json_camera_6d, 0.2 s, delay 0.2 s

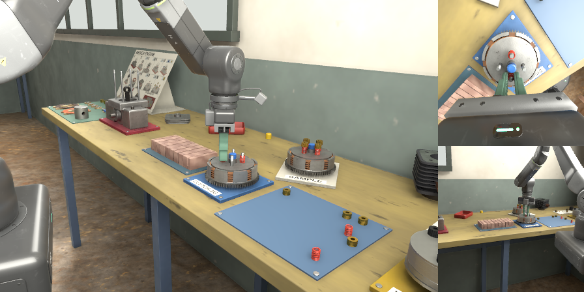R 11 22 874, -2 95 31, 1 31 -95, 13. Base. Camera 360, 2 -95 -31
{"arm": {"position": [0.011, 0.022, 0.874], "rotation": [1.000, 0.014, 0.013, 0.008, 0.306, -0.952], "gripper": 0.013}, "base": [0.000, 0.000, 0.000]}

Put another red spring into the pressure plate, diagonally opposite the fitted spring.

{"arm": {"position": [0.011, 0.018, 0.873], "rotation": [1.000, 0.014, 0.013, 0.008, 0.305, -0.952], "gripper": 0.028}, "base": [0.000, 0.000, 0.000]}
